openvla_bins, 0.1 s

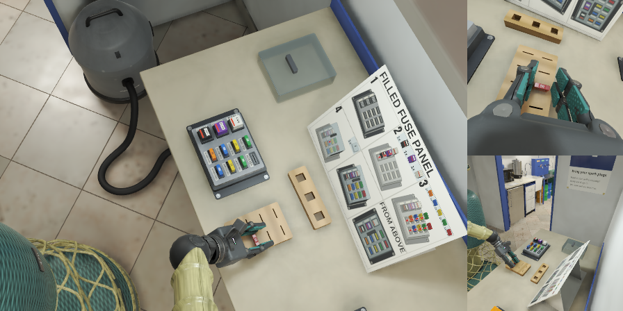R 60 203 1248, 66 -3 75, 39 87 -31, 36. Camera 1297, 2 -34 -94

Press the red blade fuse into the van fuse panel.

128 128 128 128 128 128 82
